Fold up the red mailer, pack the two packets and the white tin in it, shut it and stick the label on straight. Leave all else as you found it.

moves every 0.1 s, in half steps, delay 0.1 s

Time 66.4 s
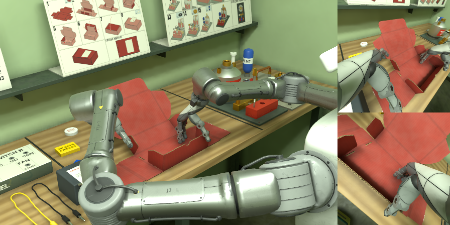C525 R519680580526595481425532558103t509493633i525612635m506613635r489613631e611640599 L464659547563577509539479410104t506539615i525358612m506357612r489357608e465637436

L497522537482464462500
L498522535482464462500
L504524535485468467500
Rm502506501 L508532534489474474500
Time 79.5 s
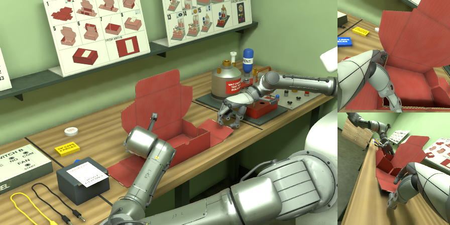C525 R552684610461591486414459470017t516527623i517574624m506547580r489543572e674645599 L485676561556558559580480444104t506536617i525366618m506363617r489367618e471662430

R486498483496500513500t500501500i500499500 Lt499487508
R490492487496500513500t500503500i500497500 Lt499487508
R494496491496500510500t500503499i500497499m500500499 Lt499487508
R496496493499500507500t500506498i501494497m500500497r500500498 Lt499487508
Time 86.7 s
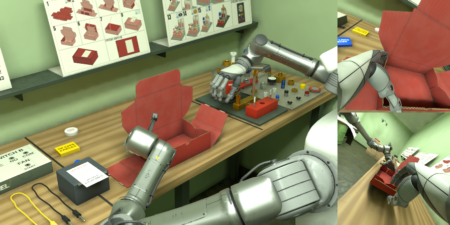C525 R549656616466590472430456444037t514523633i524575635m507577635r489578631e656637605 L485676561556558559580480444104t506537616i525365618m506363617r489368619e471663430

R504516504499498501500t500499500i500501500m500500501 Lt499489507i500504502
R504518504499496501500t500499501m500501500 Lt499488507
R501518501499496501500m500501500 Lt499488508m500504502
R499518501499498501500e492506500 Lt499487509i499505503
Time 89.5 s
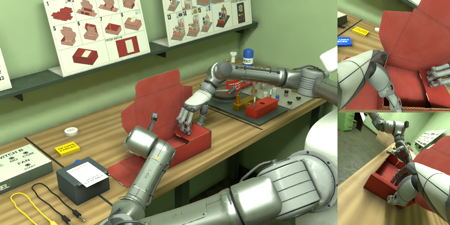C525 R519677592491599491425487435039t514524635i525579636m507580636r489578631e627635604 L485676561556558559580480444104t506536617i525365618m506363617r489368619e471662430

R497522506516500482500t500507498 Lt499487508
R497522511509498492500t500505499r500499500 Lt499487508
R496518513504496496500t500504499m500498500r500499500 Lt499487508
R496512510503498497500t499504499i500497499r500498500 Lt499487508
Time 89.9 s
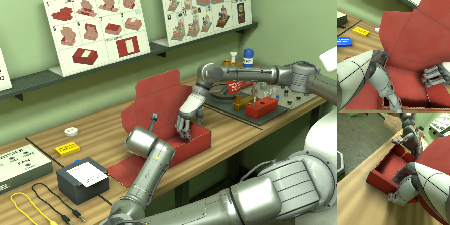C525 R519682594506600504425507435029t515531633i524575635m507578635r489574631e620631603 L485676561556558559580480444104t506536617i525365618m506363617r489368619e471662430

R499508507t500505499i500496499m500498500r500499500 Lt499487508
R500506506t500505499i500495499m500498500r500499500 Lt499487508
R500504506t500506499i500495499m500498500r500498500 Lt499487508
R501502504t500506499i499495499m500498500 Lt499487508
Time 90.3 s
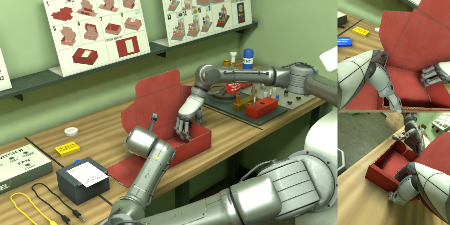C525 R519684596507600505425509434023t516535632i525573634m507576635r489573631e618632602 L485676561556558559580480444104t506536617i525365618m506363617r489368619e471662430

Rt500507498i499494499m500497499 Lt499487508
R501500501t500508498i499493499m500497499r500498499 Lt499487508
R501500501t499508498i500493499m500497500 Lt499487508
R501500501t499510498i500493499r500498500 Lt499487508
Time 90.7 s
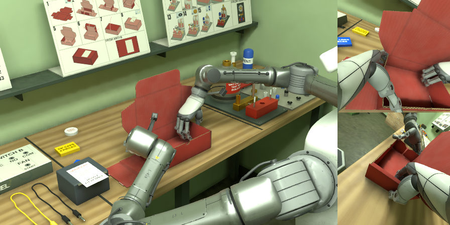C525 R519684596507600506425509434017t517538632i524570634m507572634r489571631e619632603 L485676561556558559580480444104t506536617i525365618m506363617r489368619e471662430

Rt500511497i499493498m500497500r500499500 Lt499487508
Rt500512496i499492498m500496499r500499500 Lt499487508
Rt500513496i499492498m500496499r500498500 Lt499487508
Rt500514495m500497499 Lt499487508
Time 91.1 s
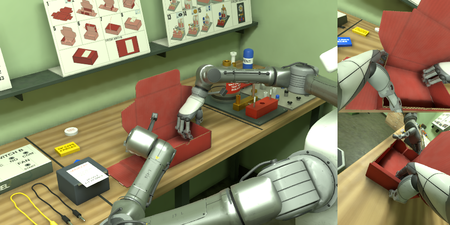C525 R519684597507600506425509434010t517541632i524565634m507569634r489569631e619632603 L485676561556558559580480444104t506536617i525365618m506363617r489368619e471662430

R500500497t500516494i500494498m500497499 Lt499487508
Rt500517494i499493498m500497500r500498500 Lt499487508
R500498497496500504500t500517493i499492497 Lt499487508
R501496499493500510500t500519493i499490497m500497500r500498499 Lt499487508
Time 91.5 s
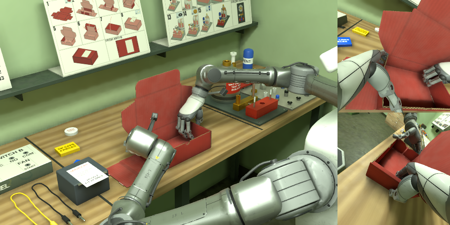C525 R519684597507600506425509434005t517543632i524564634m507565633r489567631e619632603 L485676561556558559580480444104t506536617i525365618m506363617r489368619e471662430

R501494499491500511500t500520492i499489497m500496499r500498499 Lt499487508
R503494500490498510500t500521491i499488496m500495498 Lt499487508
R503492500490498510500t500523490i498486495m499494498 Lt499487508
R503492500491500511500t500524489i498485494m499493497e511504503 Lt499487509
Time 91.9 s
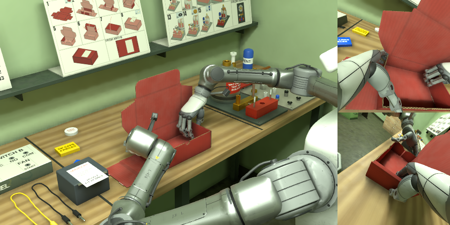C525 R520684597500600500425500434004t518544632i525564635m507564634r489565630e622635603 L485676561556558559580480444104t506536617i525365618m506363617r489368619e471662430

R500492500491500511500t500525489i498484494 Lt499487509
R501494501489500511500t500526488i498483493m500492496r500498500 Lt499486509
R503494500489500511500t500527487 Lt499491505i500502501m500503501
R503494500491500508500t500527487i497482493m500491496r500497499 Lt500494504i500500501m500501501
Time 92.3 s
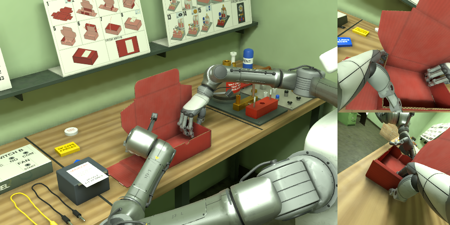C525 R520683598492599493426489434003t518544632i525563635m506564634r489565630e626637604 L485676561556558559580480444104t506537617i525365618m506363617r489368619e471662430

R500494500494500506500t500528486i497482492r500496499 L501514501
R500496500t500529485i497481491m499490495 Lt499493505i500502501m500502501
Rt500529485i497480491 Lt500492505
R500498497501500499500t500530484r500495498 Lt500492505
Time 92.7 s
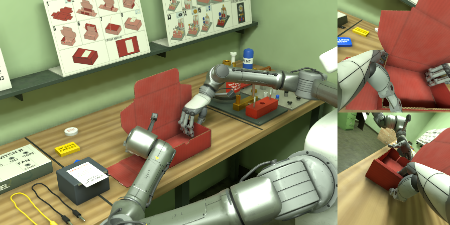C525 R520682598487599489427483434003t518545632i525564635m506564634r489565631e627638604 L485676561556558559580480444104t506538616i525364618m506362617r489368619e471663430

R500500497507500493500t500530484m500489495 Lt499491506
R497502497513502487500t500530484 Lt499491506
R496504496514502483500t499530484r500496499 Lt499490507i499503502m500503501
R497504497514500483500t499530484 Lt499489507
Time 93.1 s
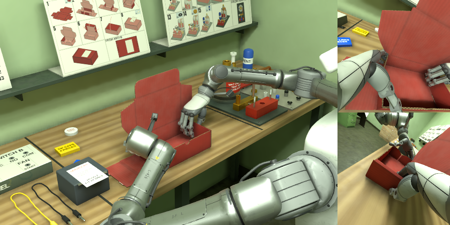C525 R520683598493600494426490434003t518544632i524563635m506564634r489565630e626637604 L485676561556558559580480444104t506538616i525365618m506362617r489368619e471663430

Rt499531484 Lt499488507i499504502
Rt499531484 Lt499488508
R501500499t499531484 Lt499487508i500505502m501504501
Rt499531484m499490495 Lt499487509i500505503m501504502
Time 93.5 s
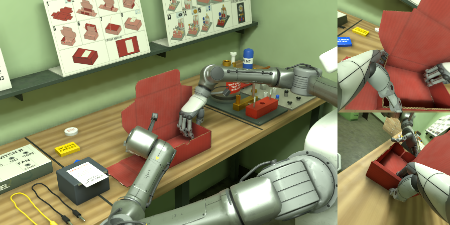C525 R520684597500600500426500433003t518544632i524563635m507564634r489564630e622634603 L485676561556558559580480444104t506537616i525365618m506363617r489368619e471663430

Rt499531484 Lt499486509
Rt498531484 Lt499486508m500504502
R501504499504500496500t498531484 Lt499490506i499503501m500503501
R500508497510500490500t498531484 Lt499494504i499500500m500501501
R497514497511500486500t498531484m500490495 Lt499493505i499501501m500502501
R497520497513502485500t498531484i498481492 Lt499492505
